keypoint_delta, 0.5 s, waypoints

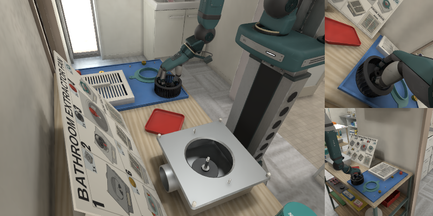R 48 461 705, -8 100 -2, -96 -8 -28, 17, tips 15 30 124, 22 63 126, 4 61 125. Base. Camera 496, 3 64 77, 100 -5 0

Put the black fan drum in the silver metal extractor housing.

R507449471486500495516502501t501514496i499488496m500496498 B500500500
